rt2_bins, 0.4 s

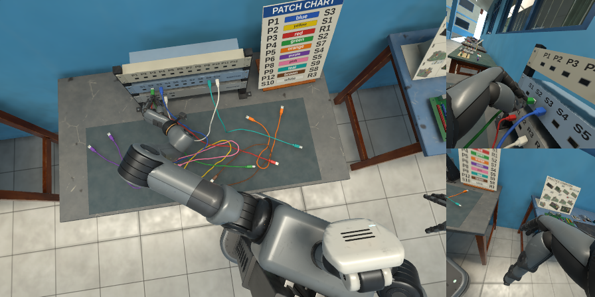R 307 -421 224, -7 30 -95, 98 18 -1, 96, tips 17 -13 122, 29 106 123, 6 107 125, -18 107 121. L 350 685 198, 79 49 -37, 42 -87 -26, 0, tips 15 -40 123, 24 -48 124, 6 -49 125, -13 -41 63. Base. Camera 62 264 1196, 20 8 -98, 37 -93 0

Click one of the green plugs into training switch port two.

0 128 128 128 128 128 128 0 128 128 128 128 128 128 128 128 128 128 128 128 126 126 127 128 128 128 255 128 128 128 128 128 128 128 128 128 128 129 129 128 128 128
